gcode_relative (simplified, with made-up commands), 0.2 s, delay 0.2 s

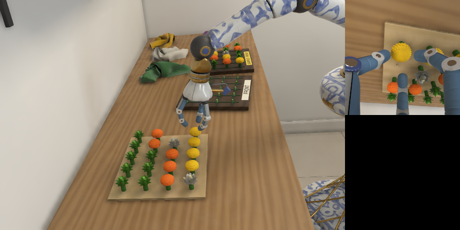R 708 27 75, 17 -3 -98, 64 76 9, 43, tips 0 -30 147, 25 14 146, -26 15 147. Base. Camera 986 1075 663, -17 -87 -45, -96 25 -11

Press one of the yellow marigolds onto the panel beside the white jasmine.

G91 G1 X-0.3 Y-1.0 Z-11.3 A0.0 B0.0 C0.0 S42.1
